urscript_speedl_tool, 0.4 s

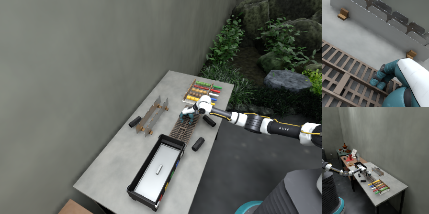R 121 998 868, -7 99 -15, -89 1 45, 42, tips 14 18 124, 24 75 125, 6 75 125, -10 40 59, -19 36 58. Base. Camera 1030, -4 69 72, 100 6 0

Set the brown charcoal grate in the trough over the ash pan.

speedl(in_tool([0.040, -0.003, -0.224, 0.00, 0.00, 0.00]), a=5)
rq_move(182)
set_thumb([0.000, 0.000, 0.000])
set_index([0.000, 0.000, 0.000])
set_middle([0.000, 0.000, 0.000])
set_ring([0.000, 0.000, 0.000])
set_little([0.000, 0.000, 0.000])
set_base([0.000, 0.000, 0.000])
